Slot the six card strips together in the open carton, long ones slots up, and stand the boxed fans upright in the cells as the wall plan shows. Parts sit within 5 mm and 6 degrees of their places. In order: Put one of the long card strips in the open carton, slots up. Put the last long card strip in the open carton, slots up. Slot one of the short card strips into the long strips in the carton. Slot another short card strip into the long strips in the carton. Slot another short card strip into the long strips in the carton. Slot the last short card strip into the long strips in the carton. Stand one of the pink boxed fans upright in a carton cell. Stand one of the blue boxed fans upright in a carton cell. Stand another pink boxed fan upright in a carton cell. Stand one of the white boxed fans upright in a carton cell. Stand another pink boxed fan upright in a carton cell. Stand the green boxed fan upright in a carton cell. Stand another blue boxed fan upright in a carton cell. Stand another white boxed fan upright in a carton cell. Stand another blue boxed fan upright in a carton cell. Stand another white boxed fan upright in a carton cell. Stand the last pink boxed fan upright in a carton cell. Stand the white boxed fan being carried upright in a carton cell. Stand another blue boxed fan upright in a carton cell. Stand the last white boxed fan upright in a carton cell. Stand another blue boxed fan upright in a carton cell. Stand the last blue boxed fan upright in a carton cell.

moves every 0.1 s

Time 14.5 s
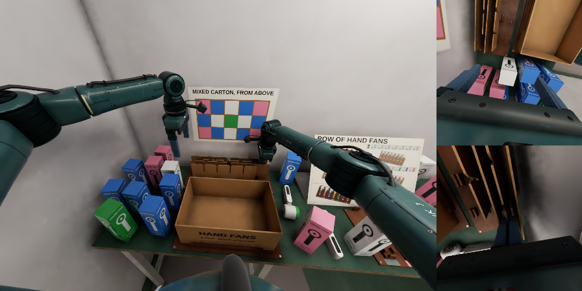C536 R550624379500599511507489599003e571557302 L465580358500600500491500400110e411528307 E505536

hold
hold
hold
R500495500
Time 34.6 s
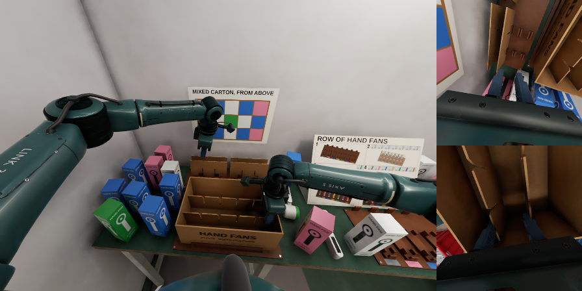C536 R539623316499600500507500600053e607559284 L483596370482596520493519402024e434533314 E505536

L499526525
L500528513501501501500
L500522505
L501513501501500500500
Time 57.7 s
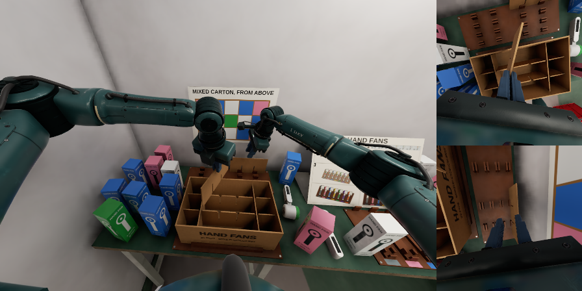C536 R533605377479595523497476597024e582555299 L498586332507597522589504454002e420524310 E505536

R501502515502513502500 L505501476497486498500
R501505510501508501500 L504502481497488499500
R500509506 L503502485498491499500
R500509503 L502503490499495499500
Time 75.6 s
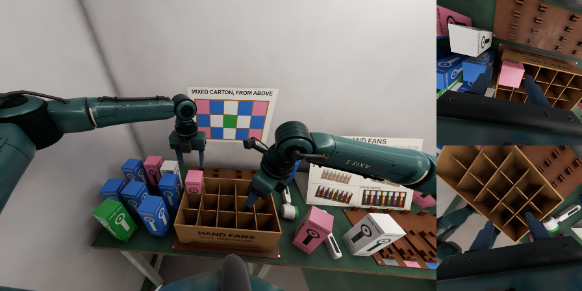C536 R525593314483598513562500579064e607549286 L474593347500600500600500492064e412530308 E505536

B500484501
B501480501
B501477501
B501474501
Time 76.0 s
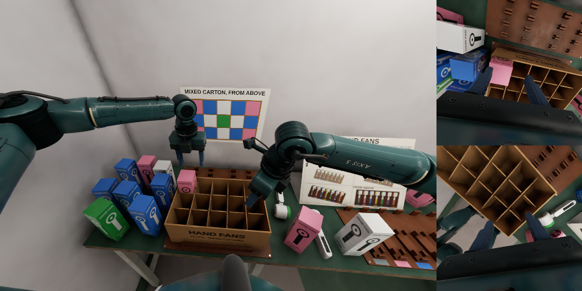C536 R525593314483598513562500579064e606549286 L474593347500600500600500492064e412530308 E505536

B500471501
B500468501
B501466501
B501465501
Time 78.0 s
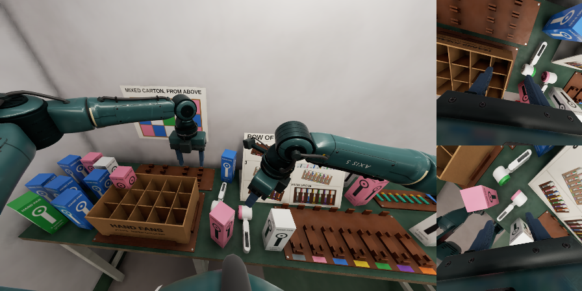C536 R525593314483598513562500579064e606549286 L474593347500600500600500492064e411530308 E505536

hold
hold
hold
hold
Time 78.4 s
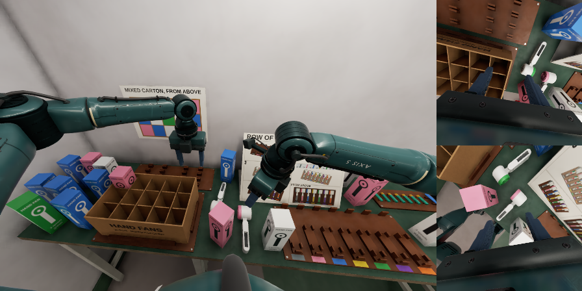C536 R525593314483598513562500579064e606549286 L474593347500600500600500492064e412530308 E505536

hold
R496501499 L494500500
R491502498 L487501500
R483504496 L476502499
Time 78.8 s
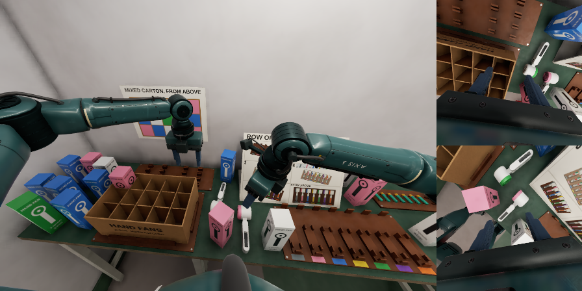C536 R522594313483598513562500579064e605550287 L470593347500600500600500492064e409530307 E505536

R476506494 L465502499
R467508492 L455502499
R463509491500501500500 L449503499e467502478
R466509492 L446504499e468502476
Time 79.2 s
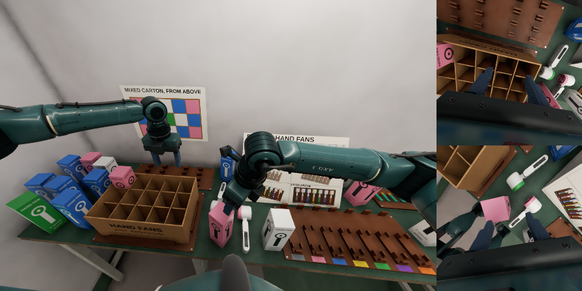C536 R508597309484598513562500578064e594552294 L450594347500600500600500492064e396531299 E505536

R472507493 L446503499e470503475
R481504495 L447503498
R489503497 L447503499
R495501499 L447503499
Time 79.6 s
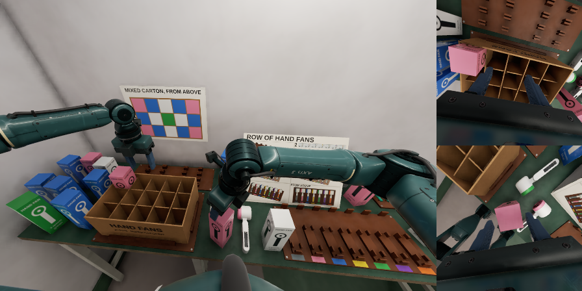C536 R501599308484598513562500578064e585553298 L427596346500600500600500492064e384534288 E505536

L446503499
L446503499
R500500500 L447504499e487502480
L447504499
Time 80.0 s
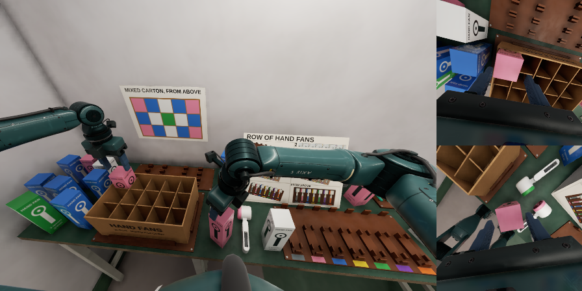C536 R501599308483598513562500578064e585553298 L403597346501600500600499492064e376536278 E505536

L448503499
L453502499
L461502499
L473502499
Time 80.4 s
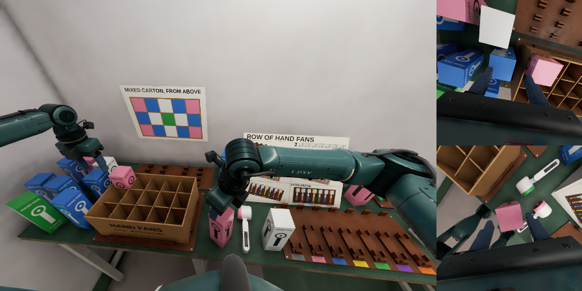C536 R501599308483598513562500578064e585553298 L384598345501600500600499492064e373538272 E505536

L483501500500501501500
L492500500
hold
hold
hold
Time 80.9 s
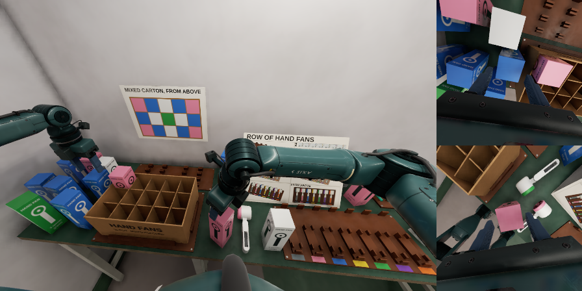C536 R501599308483598513562500578064e585553298 L381598345500600500600500491064e372538271 E505536

L500505500
L500512501
L500521501
L501526500500499500496
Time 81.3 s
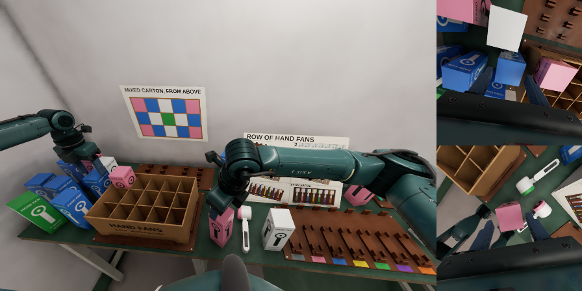C536 R501599308483598513562500578064e585553298 L381603346500600500600500491064e373539272 E505536

L501522500e502502503
L500515500500500500500
L500507501500501500496
hold
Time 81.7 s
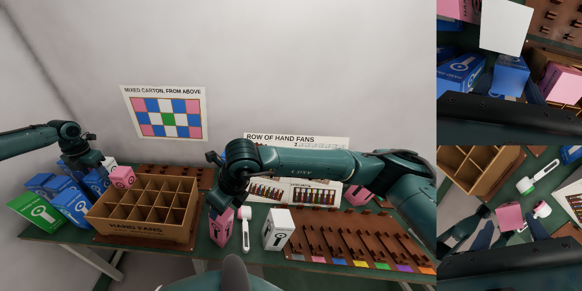C536 R501599308483598513562500578064e585553298 L381610346500600499600500491056e373540273 E505536

L500500500500500500496
hold
hold
L500494500
L500487500500500500496
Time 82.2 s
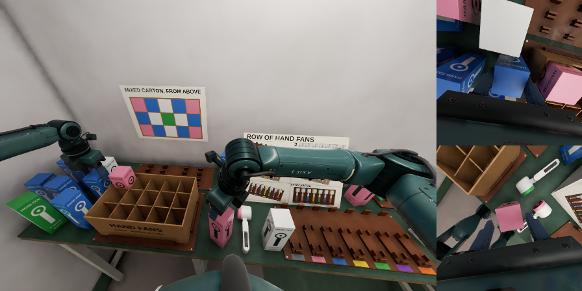C536 R501599308483598513562500578064e585553298 L381610346500600499600500491055e373540273 E505536

L500476500
L500466500
L500456500
L501450500
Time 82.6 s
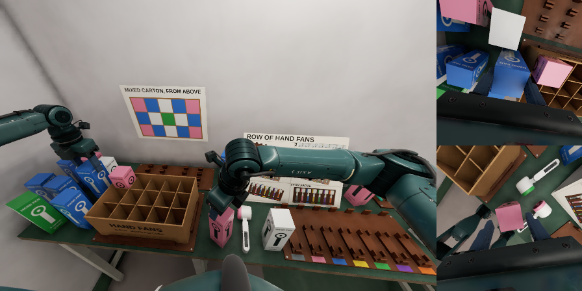C536 R501599308483598513562500578064e585553298 L381595346500600500600500491055e373537271 E505536

L502447500
L503448500e503484502
L509449500
L517452499
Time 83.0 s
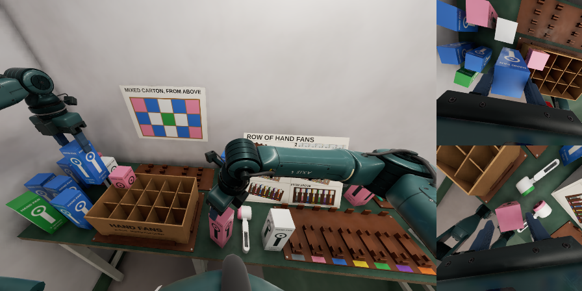C536 R501599308483598513562500578064e585553298 L383573345500600500600500491055e374531272 E505536

L530462499
L541472499
L548486498
L551499498e508493510
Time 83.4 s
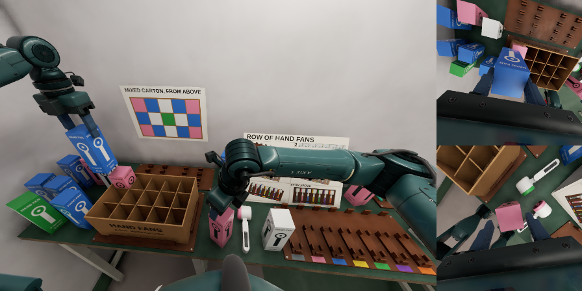C536 R501599308483598513562500578064e585553298 L399560344499600500600501491055e377527277 E505536

L552508498500500499500e509494512
L552512498e510497514
L551514498e512499517
L550515498e514497518
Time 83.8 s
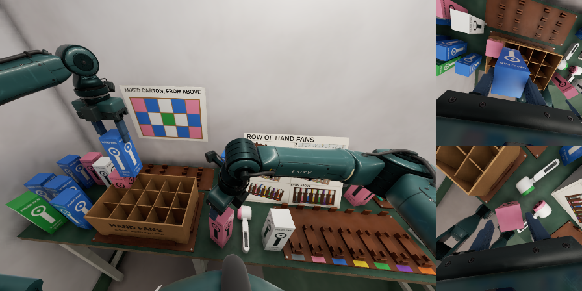C536 R501599308483598513562500578064e585553298 L422565343500600499600500491055e382525283 E505536

L549514498
L547513498
L542511498
L536510499
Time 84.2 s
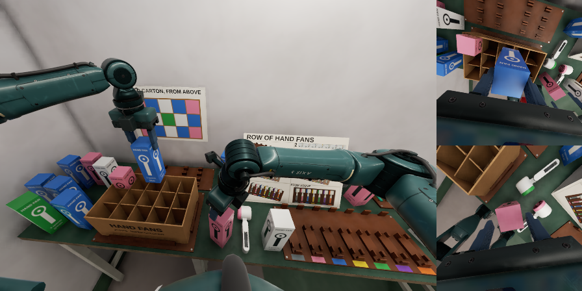C536 R501599308483598513562500578064e585553298 L442571343499600499600501491055e389524291 E505536

L528509499
L520507499e512496509
L511507500e506498504
L503506500
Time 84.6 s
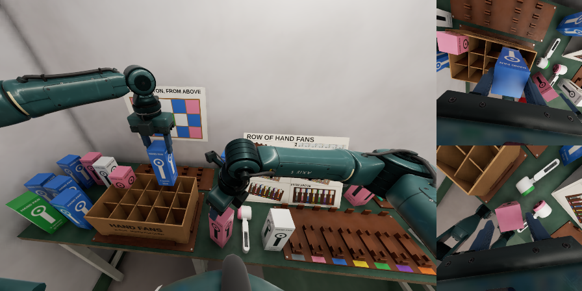C536 R501599308483598513562500578064e585553298 L452574342500600499600500491055e394524295 E505536

L500504500
hold
hold
hold
R500505500 L500502500500501500500
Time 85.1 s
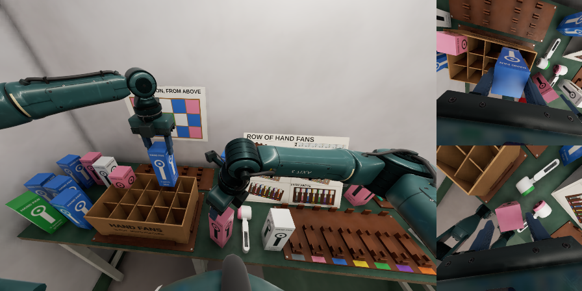C536 R501599308483598513562500578064e585553298 L452575342500600499600500491055e394524296 E505536

R500512500 L500505501
R500521500 L500509501500501500500
R500526500500500500496 L500513501
R500522500 L500516501
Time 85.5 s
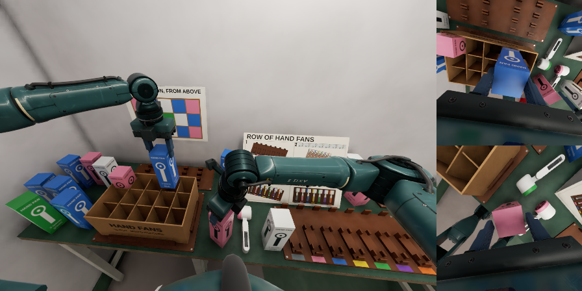C536 R501607308483598513562500578063e585558298 L452579343500600499599500490055e394526296 E505536

R500515500 L500518501
R500507500500500500496 L500522500
L500527501
R500500500500500500496 L500533501
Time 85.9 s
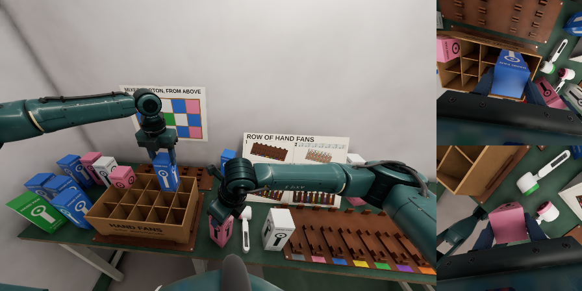C536 R501611308483598513562500578056e585560297 L452589343500600499599500490055e394530297 E505536

L500536500e500511502
L500533500
L500527500
L500520500
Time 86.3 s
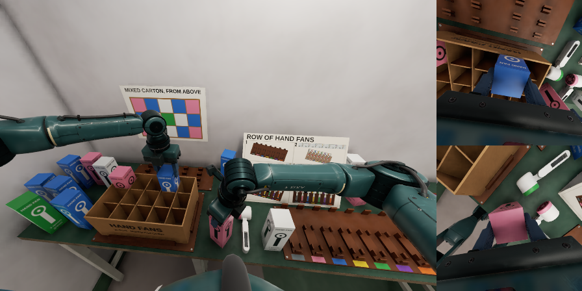C536 R501611308483598513562500578055e585560297 L452604343500600499599500490055e394536298 E505536

L500513500
L500507500
hold
hold
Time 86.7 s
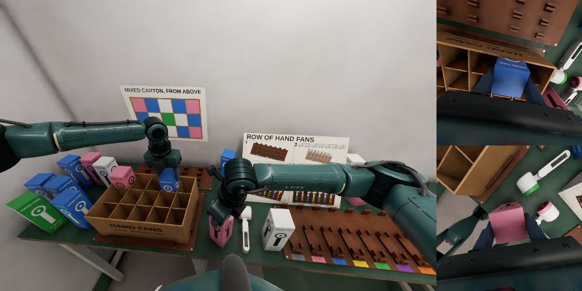C536 R501611308483598513562500578055e585560297 L452608343500600499599500490055e394537298 E505536

L500500500
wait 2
R500495500 L500500500500500500510
R500487500 L500500500500500500509
R500475500
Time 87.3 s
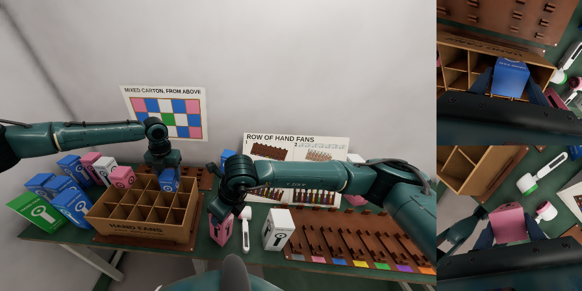C536 R501607308483598512562501578055e585559297 L452608343500600500599500490064e394537298 E505536

R499463500 L500499500
R497454500 L500495500
R493450500 L500488500
R485454501500497500500 L500478500
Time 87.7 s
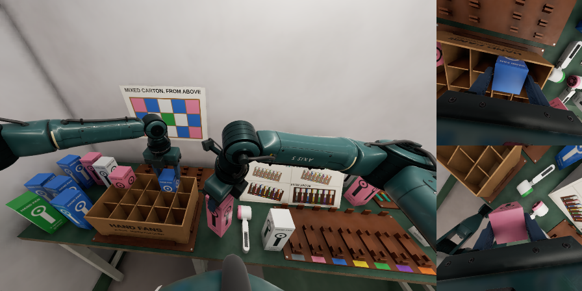C536 R498587308483598513562500579055e583549300 L452604343500600499599500490064e394536298 E505536

R477461502500493500500 L498470501
R473472502500488500500 L492473502500503500500e496487495
R472481502500484500500 L485480504500506500500
R468486502500482500500 L481490505500511500500
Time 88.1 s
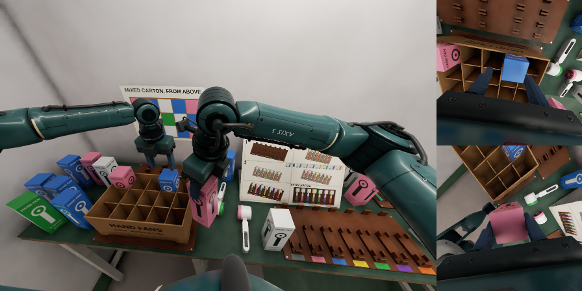C536 R487576309482598509545501589055e571541303 L447594345500600500599500483064e392532296 E505536

R463488503501481500500 L478498506500515500500
R461490503501481501500 L474501507500517500500
R462491502500483501500 L471502508500518500500
R469493502500485500500 L470502508500519501500
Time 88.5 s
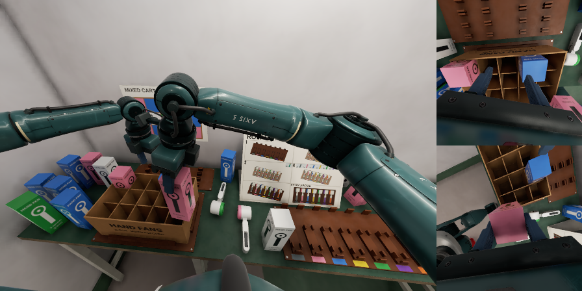C536 R470572310480598503519501598055e556538305 L436594348500600499591500458064e388533292 E505536

R478496501500487500500 L470502508500518501500
R485504501500492501500 L470502508500518500500
R489511501500497501500 L470502508500518500500e493500492
R494512501 L470502508500518500500
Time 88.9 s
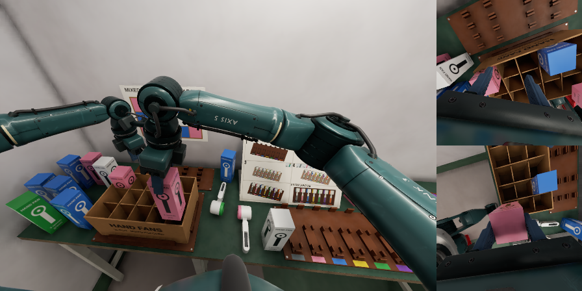C536 R464574310479598501508501600055e548538304 L423595351500600499576499435064e384534288 E505536

R498508500 L470502509500518500500
R500504500 L470502508500519500500
L470502508500519501500
L469502508500518501500
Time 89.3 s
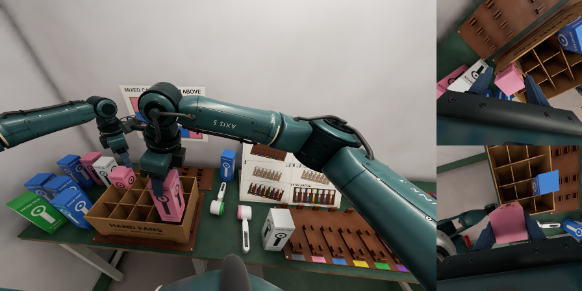C536 R463576310479598501509501600055e548540304 L409596355500600499554499416064e382536286 E505536

L470502508500518500500
L470502508500518500500
L470502509501518500500
L470502509501519500500e501499501
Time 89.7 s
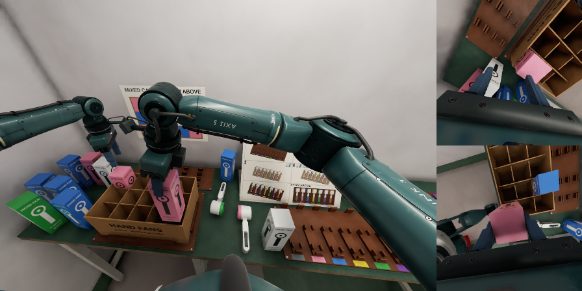C536 R463576310479598501509501600055e548540304 L396597359501600500530499404064e382537286 E505536

L470502508500519500500
L470502508500518501500
L471502508500518501500
L474502507500516500500
